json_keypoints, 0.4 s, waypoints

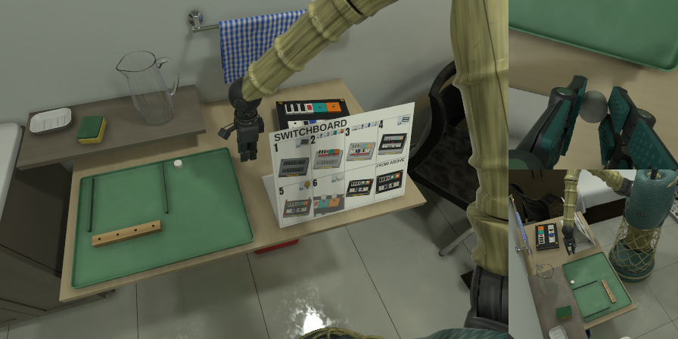R 694 -387 90, 0 1 -100, 73 -68 -1, 25. Base. Camera 367 64 800, 31 -47 -82, -83 -55 0
{"arm": {"points": [694.1, -387.7, 210.4, 677.4, -371.7, 90.5, 710.3, -402.1, 90.2]}, "base": [0.0, 0.0, 0.000]}

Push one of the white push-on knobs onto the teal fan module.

{"arm": {"points": [659.4, -536.7, 219.5, 646.3, -524.2, 99.7, 671.8, -547.6, 99.4]}, "base": [0.0, 0.1, 0.000]}
